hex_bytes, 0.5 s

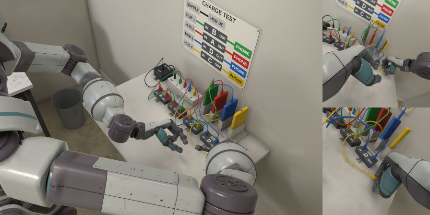R 257 1079 703, 0 100 0, 48 0 88, 0, tips 24 43 134, 27 71 136, 9 54 93. L 77 957 698, 73 54 -42, -47 -5 -88, 11, tips 21 -36 153, 23 -80 155, 9 -54 93. Base. Camera 1882, 0 73 69, 100 0 0

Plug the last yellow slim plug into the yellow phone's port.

8347AD7697EB84F800FFF80182E7E580C7E87E58007FD7A8800800800800800800E6F800800800800800800800800800800800800
